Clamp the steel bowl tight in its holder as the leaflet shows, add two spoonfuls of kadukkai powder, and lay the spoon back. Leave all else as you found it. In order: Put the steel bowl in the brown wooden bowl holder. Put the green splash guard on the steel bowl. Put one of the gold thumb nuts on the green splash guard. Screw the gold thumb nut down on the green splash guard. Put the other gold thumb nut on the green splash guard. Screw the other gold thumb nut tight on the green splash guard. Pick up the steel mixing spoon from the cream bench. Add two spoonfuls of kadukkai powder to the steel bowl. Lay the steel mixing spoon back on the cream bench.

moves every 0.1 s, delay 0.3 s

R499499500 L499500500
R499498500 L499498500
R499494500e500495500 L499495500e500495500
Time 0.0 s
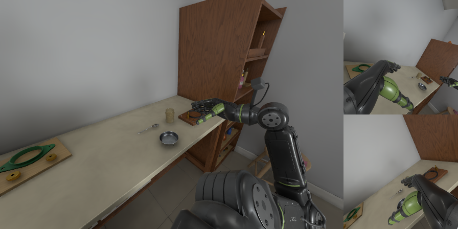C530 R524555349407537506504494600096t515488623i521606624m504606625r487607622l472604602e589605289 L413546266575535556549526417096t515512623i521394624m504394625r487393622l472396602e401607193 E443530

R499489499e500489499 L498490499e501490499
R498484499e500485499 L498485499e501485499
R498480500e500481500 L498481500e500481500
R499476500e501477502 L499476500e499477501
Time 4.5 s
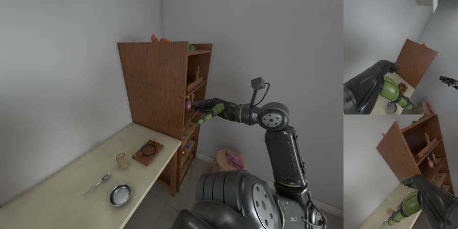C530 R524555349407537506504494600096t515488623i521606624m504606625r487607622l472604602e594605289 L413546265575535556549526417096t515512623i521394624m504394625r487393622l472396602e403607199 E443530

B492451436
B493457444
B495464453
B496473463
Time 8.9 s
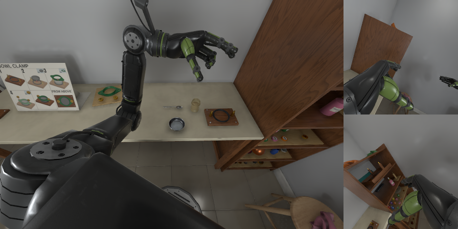C551 R623547220495537593600494507096t515488623i521606624m504606625r487607622l472604602e570598148 L527538321564535431423526442096t515512623i523394624m506394625r490460578l479461581e454599325 E527551

L496508503501499501500t500488501i500515501m500512500
L492519506503498502500m500512500
L487530509505497504500t500488500i501511500m500512500r500500499
L483539511506496505500t500489500i501511500m500512500
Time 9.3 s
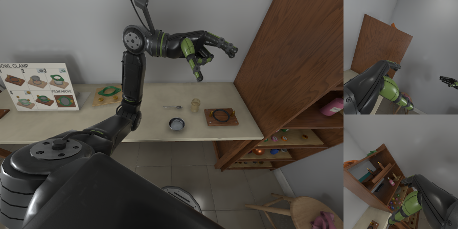C551 R623547220495537593600494507096t515488623i521606624m504606625r487607622l472604602e570598148 L527538321564535431423526442096t515510624i523398625m506397625r490460568l479461560e453600324 E527551

L482543512507496506500t500487500i500511500m500512500
L482545512507496506500t500496500i500501500m500501500e477519478
L482545513507495506500t501484499i499505500m500506499r500500498l500500499e479518476
L482545513507495506500t500499500i500501500m500501500r499500500l500500501
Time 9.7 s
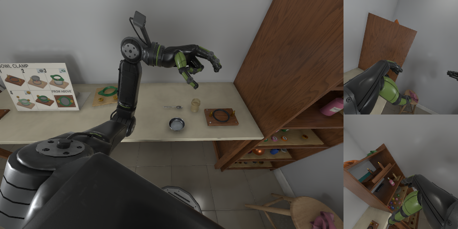C551 R623547220495537593600494507096t515488623i521606624m504606625r487607622l472604602e570598148 L522553326565544438424526440064t515494624i524416626m506414625r490460566l479461559e444607318 E527551

L483545513508496506500t501486499i499510499m500509499r500500499l500500499
L483545513508496506500t499503500i500500499m500502500r500500501l500500501
L483545513507496506500i500499500
L483545513507495506500e485511474
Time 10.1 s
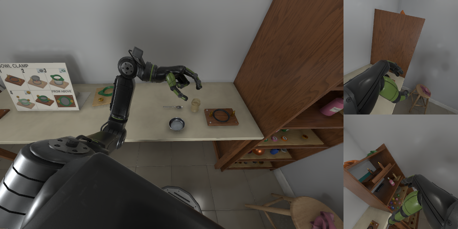C551 R623547220495537593600494507096t515488623i521606624m504606625r487607622l472604602e570597148 L515573332565556448427526437049t516484624i523421626m506419625r490460566l479461559e434614307 E527551

L483545512507495506500e487510473
L483545512507495506500t500501500e488508474
L484546511507496507500e490507474
L486547510507496507500
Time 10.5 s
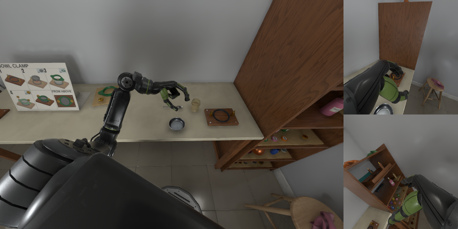C551 R623547220495537593600494507096t515488623i521606624m504606625r487607622l472604602e570597148 L508590337563565457428527436049t515485624i523421625m506421625r490460566l479461560e428618298 E527551

L487548510507495506500
L488548509507495506500
L490547508507496506500
L491545507507496506500
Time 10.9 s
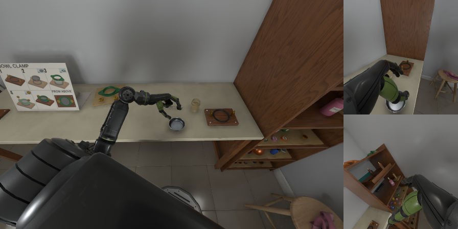C551 R623547220495537593600494507096t515488623i521606624m504606625r487607622l472604602e570598149 L502611342559575469430527434050t515485624i523421625m506421625r490460566l479461560e424622287 E527551

L493538505506496505500
L495529504504497503500
L497517503503498502500
hold
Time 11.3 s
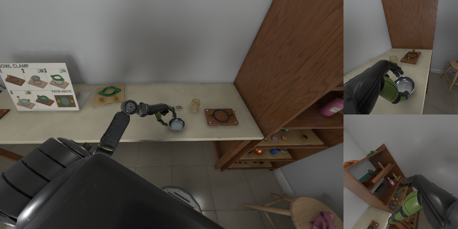C551 R623547220495537593600494507096t515488623i521606624m504606625r487607622l472604602e570598149 L496634346553583482433529432050t515486624i523421625m506421625r490460566l479461560e422624275 E527551

hold
hold
hold
hold
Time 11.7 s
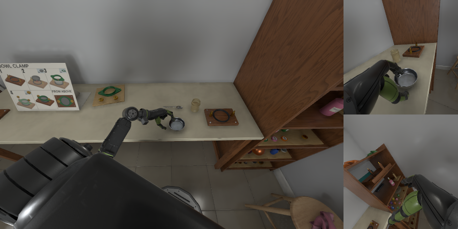C551 R623547220495537593600494507096t515488623i521606624m504606625r487607622l472604602e570598149 L495640347552584486434530431050t515486624i523421625m506421625r490460566l479461560e423625273 E527551

hold
L500499502
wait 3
L505505497t500490500i500509500m500509500e506504496
L511511493499500500500t500488500i500512500m500511500
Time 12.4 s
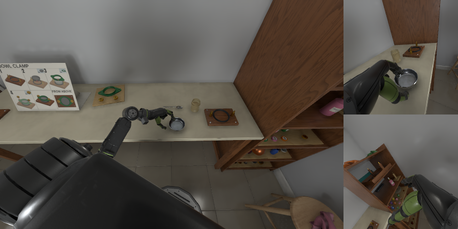C551 R623547220495537593600494507096t515488623i521606624m504606625r487607622l472604602e570598149 L495640347552584486434530431050t515486624i523421625m506421625r490460566l479461560e423625273 E527551

L512516493t500489500i500512500m500511500
L509517495t500492500i500505500m500504500
L505517497t500497500i500505500m500504500
L501514500t500497500m500504500
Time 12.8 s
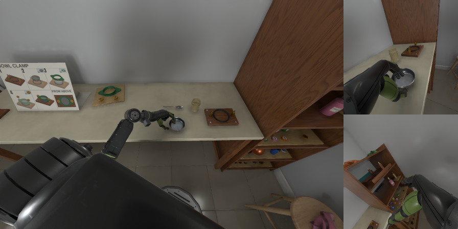C551 R623547220495537593600494507096t515488623i521606624m504606625r487607622l472604602e570597149 L499643345552584486434529431028t515475624i523432626m506431625r490460566l479461560e425626271 E527551

L500509501t501493498i500505499m500504499r500500499l500500499
Lt500498500i500501500m500502500r500500499l501500500
Lt500492498i500504499m500504499r500500499l500500499
Lt501485495i499508497m500507497r500500497l500500497
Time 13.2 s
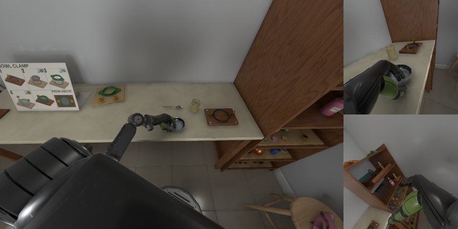C551 R623547220495537593600494507096t515488623i521606624m504606625r487607622l472604602e570597149 L500649345552584486434529431019t515470624i523437626m506436625r490460566l479461560e427627270 E527551

Lt500499501i500504500m500503501r500500501l500500501
Lt499503503m500501502
Lt500506502i500496501m500497501r500500502l500500502
Lt501492498i500503499m500503499r500500498l500500498
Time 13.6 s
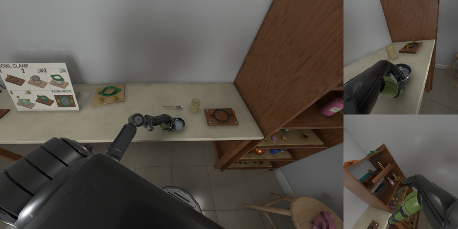C551 R623547220495537593600494507096t515488623i521606624m504606625r487607622l472604602e570597149 L500649345552584486434529431003t516460622i523443624m506441623r490460564l479461558e427627270 E527551

Lt502483494i499509497m500508497r500500497
Lt502481493i499511497m500511497r500500497l501500497
Lt501488495i499507498m499507497r500500497l501499497
Lt501491496i499504498m499505498r500500497
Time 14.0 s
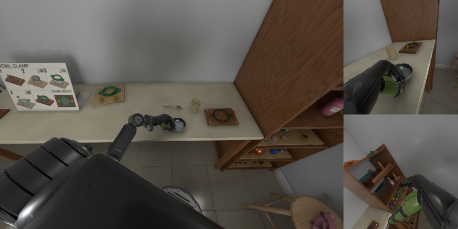C551 R623547220495537593600494507096t515488623i521606624m504606625r487607622l472604602e570597149 L500649345552584486434529431001t516459623i523444624m506443624r490460564l478461558e427627270 E527551

Lt501490496i499505498r500500497l501499498
Lt501489496r500500497l500500498
L499499500l500500498
L500488501r500499497l500500498
L501474501500499500500t501490496l500499498
